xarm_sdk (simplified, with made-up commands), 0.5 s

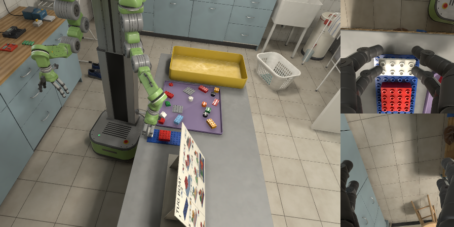R 428 -166 107, 0 0 -100, 0 100 0, 126, tips 18 -74 147, 18 74 147, -18 74 147, -18 -74 147. L 498 432 52, 2 -17 -99, -99 -15 0, 41, tips 18 29 147, 18 -29 147, -18 -32 147, -18 32 147. Base. Camera 1300 673 1044, -69 -11 -71, -24 97 8
right.set_servo_cartesian([427.6, -166.3, 107.0, -179.9, -0.1, 180.0])
right.set_gripper_position(850)
right.move_thumb(18.4, -73.8, 146.7)
right.move_index(18.4, 73.6, 146.7)
right.move_middle(-18.4, 73.6, 146.7)
right.move_ring(-18.4, -73.6, 146.7)
left.set_servo_cartesian([498.5, 432.0, 52.1, 179.9, -9.8, -81.1])
left.set_gripper_position(277)
left.move_thumb(18.4, 28.5, 146.6)
left.move_index(18.4, -28.5, 146.8)
left.move_middle(-18.4, -31.7, 147.0)
left.move_ring(-18.4, 31.8, 146.9)
base.move(0.0, 0.0, 0.0)

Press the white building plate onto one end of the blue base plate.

right.set_servo_cartesian([427.6, -166.5, 106.9, -180.0, -0.1, 180.0])
left.set_servo_cartesian([498.9, 431.3, 32.2, 180.3, -7.1, -81.2])
left.set_gripper_position(275)
left.move_thumb(18.4, 28.7, 146.7)
left.move_index(18.4, -28.4, 146.2)
left.move_middle(-18.4, -7.7, 140.0)
left.move_ring(-18.4, 7.8, 139.9)
base.move(0.2, 0.2, 0.0)
